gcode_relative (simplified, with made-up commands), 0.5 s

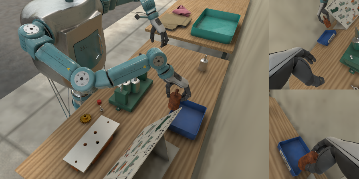R 662 -61 202, 0 -1 -100, 96 29 0, 41, tips 15 17 124, 22 72 125, 4 74 125. L 421 280 230, 0 0 -100, -96 27 0, 58, tips 15 -10 124, 22 -83 126, 5 -84 125. Base. Camera 774 -663 797, -34 64 -69, 88 48 1

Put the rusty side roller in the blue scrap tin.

T1 G91 G1 X0.0 Y0.0 Z0.0 A0.0 B0.0 C0.0 S26.3
T1 M100 (thumb) 1.4 -0.1 -0.6
M100 (base) 36.0 17.6 0.0
